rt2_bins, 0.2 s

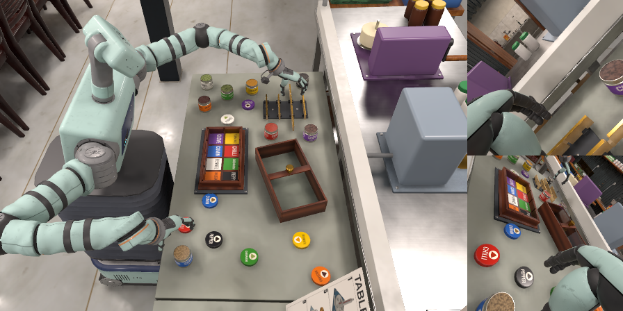R 350 -400 953, 0 0 -100, 70 71 0, 81, tips 13 -10 103, 20 89 104, 6 90 105. L 711 233 914, 11 0 -99, -99 0 -11, 59, tips 13 -3 105, 20 -72 106, 5 -76 105. Base. Camera 574 -879 1873, -6 64 -77, 100 4 -5

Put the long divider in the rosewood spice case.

0 128 128 128 128 128 128 0 128 128 128 128 128 128 128 128 128 128 128 100 126 127 126 132 128 122 128 128 133 128 128 134 128 128 128 128
